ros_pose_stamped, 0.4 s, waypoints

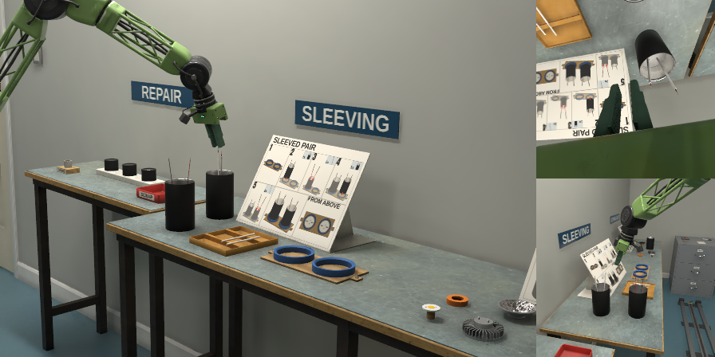R 909 36 243, 28 15 -95, -62 78 -6, 16. Base. Camera 835 -2251 627, 10 97 -21, 100 -10 1
pose: {position: {x: 0.9091, y: 0.0363, z: 0.2425}, orientation: {x: -0.332, y: 0.929, z: 0.024, w: 0.161}}
gripper: {position: 0.0160}
base: {forward: 0.0000, left: 0.0000, turn_left: 0.000}

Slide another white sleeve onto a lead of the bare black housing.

pose: {position: {x: 0.9356, y: -0.0543, z: 0.2302}, orientation: {x: -0.326, y: 0.945, z: -0.015, w: 0.016}}
base: {forward: 0.0002, left: -0.0002, turn_left: 0.000}
